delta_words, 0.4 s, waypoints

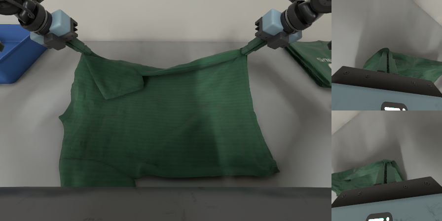R 284 253 424, -29 86 41, 95 32 0, 4. L -278 252 420, 29 86 42, 95 -32 0, 3. Base. Head 0 56. Camera 390, 0 83 56, 100 0 0

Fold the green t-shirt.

R right 1 down 28 away 46 tipaway 1 tipright 2 open 2 L down 29 away 44 tipaway 1 tipleft 2 close 2 B500500500 E500500
